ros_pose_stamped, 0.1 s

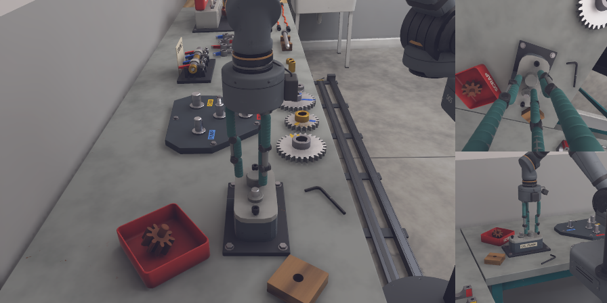R 567 151 97, 0 0 -100, -51 -86 0, 42. Camera 569 751 520, 6 -84 -54, -100 -4 -5
pose: {position: {x: 0.5673, y: 0.1507, z: 0.0969}, orientation: {x: -0.964, y: 0.266, z: 0.000, w: 0.002}}
gripper: {position: 0.0424}

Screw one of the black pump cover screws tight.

pose: {position: {x: 0.5672, y: 0.1506, z: 0.1059}, orientation: {x: -0.964, y: 0.265, z: 0.000, w: 0.001}}
